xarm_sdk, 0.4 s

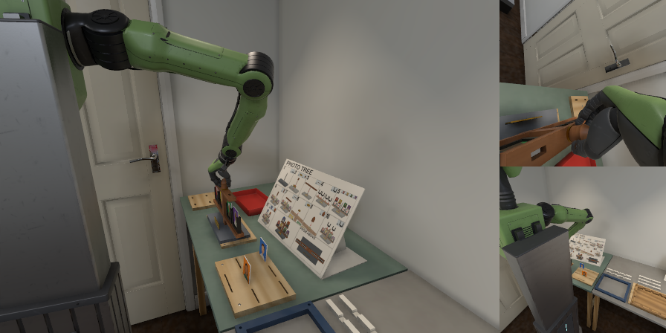R 337 -445 202, 32 -33 -89, 71 70 0, 24, tips 15 27 125, 24 65 126, 6 67 125, -10 40 66. Base. Camera -659 -306 558, 93 -23 -28, -25 -97 -3
arm.set_servo_cartesian([336.8, -445.0, 202.2, -179.8, 27.6, 134.9])
arm.set_gripper_position(213)
arm.move_thumb(15.0, 26.9, 124.9)
arm.move_index(23.9, 64.9, 126.1)
arm.move_middle(6.0, 67.1, 125.3)
arm.move_ring(-9.9, 40.0, 65.9)
base.move(0.0, 0.0, 0.0)

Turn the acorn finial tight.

arm.set_servo_cartesian([337.7, -445.3, 203.4, -179.8, 25.9, 103.3])
arm.set_gripper_position(58)
arm.move_thumb(16.0, 37.9, 121.8)
arm.move_index(22.9, 55.8, 124.1)
arm.move_middle(6.0, 60.1, 123.3)
arm.move_ring(-9.9, 40.6, 61.1)
base.move(0.2, 0.0, 0.0)
